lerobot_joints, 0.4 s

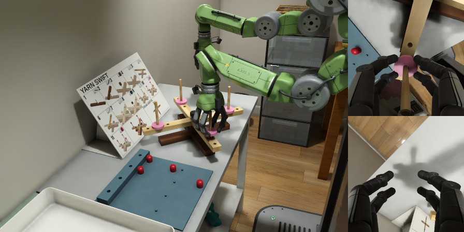R joints 16 6 59 34 43 -123 -109, 557 -333 145, 0 0 -100, -72 70 0, 45, tips 19 -30 147, 18 30 147, -18 30 146, -18 -30 146. L joints -9 -37 67 75 49 -133 111, 392 149 115, -1 0 -100, -59 -81 1, 28, tips 19 21 146, 18 -23 146, -18 -23 146, -18 23 146. Torso joints 781. Base. Camera 143 1050 703, 34 -80 -49, -93 -36 -5
{"right_j1.pos": 15.9, "right_j2.pos": 6.4, "right_j3.pos": 59.2, "right_j4.pos": 33.8, "right_j5.pos": 42.9, "right_j6.pos": -123.4, "right_j7.pos": -108.9, "right_grip.pos": 35, "right_thumb_x.pos": 18.7, "right_thumb_y.pos": -30.4, "right_thumb_z.pos": 146.8, "right_index_x.pos": 18.4, "right_index_y.pos": 30.2, "right_index_z.pos": 146.6, "right_middle_x.pos": -18.4, "right_middle_y.pos": 30.4, "right_middle_z.pos": 146.4, "right_ring_x.pos": -18.4, "right_ring_y.pos": -30.2, "right_ring_z.pos": 146.0, "left_j1.pos": -8.7, "left_j2.pos": -37.4, "left_j3.pos": 66.6, "left_j4.pos": 75.4, "left_j5.pos": 49.0, "left_j6.pos": -132.8, "left_j7.pos": 111.4, "left_grip.pos": 22, "left_thumb_x.pos": 18.5, "left_thumb_y.pos": 21.1, "left_thumb_z.pos": 146.2, "left_index_x.pos": 18.4, "left_index_y.pos": -22.7, "left_index_z.pos": 146.4, "left_middle_x.pos": -18.4, "left_middle_y.pos": -22.7, "left_middle_z.pos": 146.4, "left_ring_x.pos": -18.4, "left_ring_y.pos": 23.1, "left_ring_z.pos": 146.4, "t1.pos": 781.1, "forward.pos": 0.0, "left.pos": 0.0, "turn_left.pos": 0.0}

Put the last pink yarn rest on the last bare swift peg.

{"right_j1.pos": 15.9, "right_j2.pos": 6.5, "right_j3.pos": 59.1, "right_j4.pos": 33.7, "right_j5.pos": 42.9, "right_j6.pos": -123.4, "right_j7.pos": -108.9, "right_grip.pos": 35, "right_thumb_x.pos": 18.8, "right_thumb_y.pos": -30.4, "right_thumb_z.pos": 146.9, "right_index_x.pos": 18.4, "right_index_y.pos": 30.3, "right_index_z.pos": 146.7, "right_middle_x.pos": -18.4, "right_middle_y.pos": 30.3, "right_middle_z.pos": 146.5, "right_ring_x.pos": -18.4, "right_ring_y.pos": -30.9, "right_ring_z.pos": 146.2, "left_j1.pos": -8.7, "left_j2.pos": -36.2, "left_j3.pos": 63.0, "left_j4.pos": 75.5, "left_j5.pos": 46.1, "left_j6.pos": -128.3, "left_j7.pos": 108.5, "left_grip.pos": 10, "left_thumb_x.pos": 18.2, "left_thumb_y.pos": 13.7, "left_thumb_z.pos": 144.2, "left_index_x.pos": 19.4, "left_index_y.pos": -11.6, "left_index_z.pos": 143.3, "left_middle_x.pos": -17.4, "left_middle_y.pos": -11.7, "left_middle_z.pos": 143.4, "left_ring_x.pos": -18.4, "left_ring_y.pos": 12.4, "left_ring_z.pos": 143.4, "t1.pos": 781.0, "forward.pos": 0.1, "left.pos": 0.0, "turn_left.pos": 0.0}
